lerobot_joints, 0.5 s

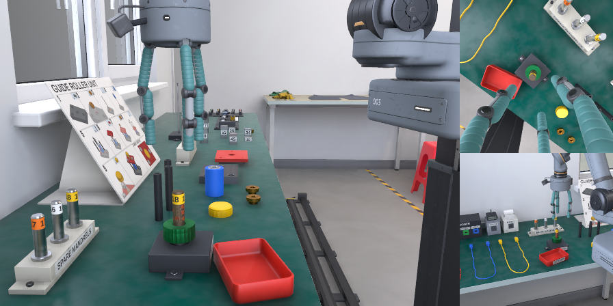R joints -24 26 23 112 -14 53 93, 536 55 974, -1 0 -100, 95 -32 -1, 74. Torso joints 781. Base. Camera 589 672 1082, -20 -96 -21, -98 21 0
{"j1.pos": -24.4, "j2.pos": 26.1, "j3.pos": 23.1, "j4.pos": 111.7, "j5.pos": -14.0, "j6.pos": 53.1, "j7.pos": 92.6, "grip.pos": 58, "t1.pos": 781.2, "forward.pos": 0.0, "left.pos": 0.0, "turn_left.pos": 0.0}

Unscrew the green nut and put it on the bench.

{"j1.pos": -32.8, "j2.pos": 37.4, "j3.pos": 30.1, "j4.pos": 112.5, "j5.pos": -11.8, "j6.pos": 43.3, "j7.pos": 142.1, "grip.pos": 58, "t1.pos": 781.2, "forward.pos": 0.0, "left.pos": 0.0, "turn_left.pos": 0.0}
